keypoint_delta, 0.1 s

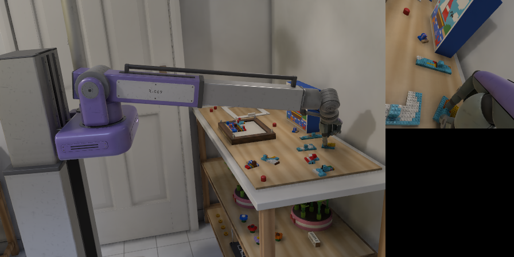R 479 549 1315, 0 100 0, 44 0 90, 0, tips 15 40 122, 15 64 122, 6 35 84, -8 30 74, -17 31 65. Base. Camera 582, -3 33 95, 100 8 0

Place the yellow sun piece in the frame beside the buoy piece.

R500500500t500504499i500498499m500498496r500500498l501501499 B500500500
